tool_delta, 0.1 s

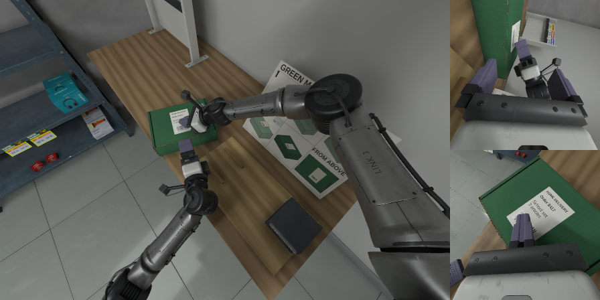R -157 558 418, -83 54 15, 17 0 98, 0. L -121 527 270, -31 14 94, -4 -99 14, 94. Base. Head -17 62. Camera 661, 0 88 47, 100 0 0

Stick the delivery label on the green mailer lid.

R528510462497501501540 L499500500 B500500500 E500500
